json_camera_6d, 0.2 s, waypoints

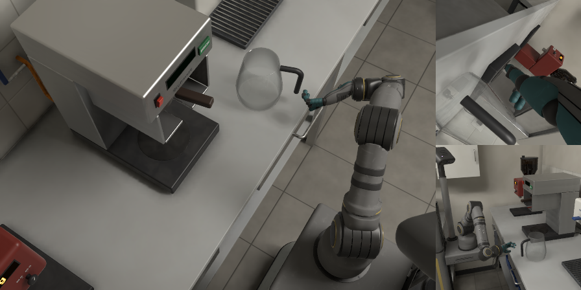R 259 -167 1361, -73 -51 46, -67 68 -30, 0, tips 54 80 67, 19 67 88, 4 71 93. Camera 1238, -2 -47 -88
{"arm": {"position": [0.259, -0.167, 1.361], "rotation": [0.161, 0.530, 0.832, -0.667, 0.680, -0.304], "gripper": 0.000, "thumb": [0.054, 0.080, 0.067], "index": [0.019, 0.067, 0.088], "middle": [0.004, 0.071, 0.093]}}

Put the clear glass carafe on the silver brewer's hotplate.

{"arm": {"position": [0.229, -0.193, 1.376], "rotation": [0.159, 0.532, 0.832, -0.673, 0.675, -0.303], "gripper": 0.000, "thumb": [0.054, 0.080, 0.067], "index": [0.019, 0.067, 0.088], "middle": [0.004, 0.071, 0.093]}}
